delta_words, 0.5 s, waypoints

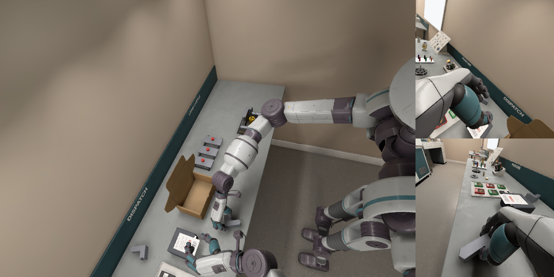R -91 1164 359, 30 94 -18, -72 10 -69, 26, tips 20 37 152, 34 82 154, 9 84 155. L -181 837 191, -50 55 67, 80 0 60, 36, tips 22 -30 153, 34 -86 154, 9 -86 154. Base. Camera 1204, -13 77 62, 99 17 0

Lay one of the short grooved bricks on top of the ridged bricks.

R right 2 up 47 away 9 cw 1 tipright 1 close 15t507530489i497485495m500483493 L right 1 close 1t500500500i500499500 B500500500
